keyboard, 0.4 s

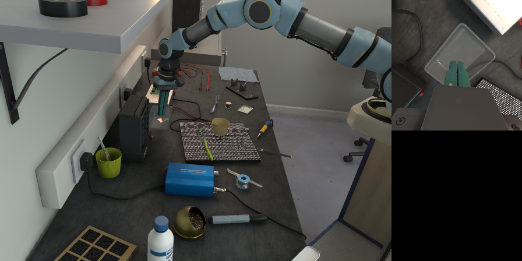R -85 562 1097, -11 99 -3, 84 11 53, 1. Camera 616, 4 50 87, 100 -8 0

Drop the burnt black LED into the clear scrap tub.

> f23 z3
